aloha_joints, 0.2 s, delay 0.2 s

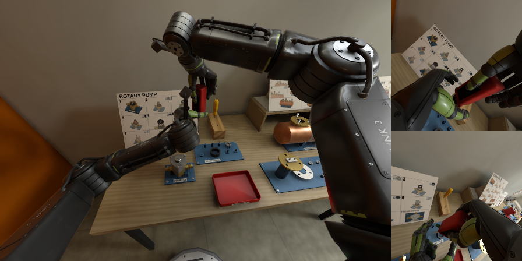R joints 119 14 -97 77 79 -104 96, 557 -88 337, 0 -1 -100, 76 -65 1, 36, tips 16 22 124, 22 72 126, 4 73 126, -13 64 121, -28 87 110. L joints 67 9 -67 110 3 -95 152, 551 -74 277, 67 -68 -31, -66 -73 17, 76, tips 15 -2 125, 24 -92 126, 7 -92 125, -10 -40 66, -21 -39 60. Torso joints 362. Base. Head -8 40. Camera 108 -13 560, 75 -10 -65, -14 -99 0
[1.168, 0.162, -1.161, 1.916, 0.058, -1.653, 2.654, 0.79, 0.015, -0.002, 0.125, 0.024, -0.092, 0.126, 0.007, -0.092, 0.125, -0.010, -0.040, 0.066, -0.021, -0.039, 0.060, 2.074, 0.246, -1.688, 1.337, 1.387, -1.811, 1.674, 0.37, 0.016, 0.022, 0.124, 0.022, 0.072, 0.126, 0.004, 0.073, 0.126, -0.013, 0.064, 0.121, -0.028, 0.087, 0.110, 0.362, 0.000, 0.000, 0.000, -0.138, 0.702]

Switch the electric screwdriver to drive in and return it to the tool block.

[1.172, 0.144, -1.161, 1.877, 0.052, -1.630, 2.649, 0.69, 0.015, -0.005, 0.125, 0.024, -0.086, 0.126, 0.007, -0.085, 0.125, -0.010, -0.040, 0.066, -0.021, -0.039, 0.060, 2.076, 0.247, -1.687, 1.337, 1.388, -1.812, 1.674, 0.21, 0.020, 0.060, 0.109, 0.021, 0.048, 0.118, 0.004, 0.058, 0.121, -0.013, 0.064, 0.121, -0.027, 0.089, 0.109, 0.362, 0.000, 0.000, 0.000, -0.138, 0.701]
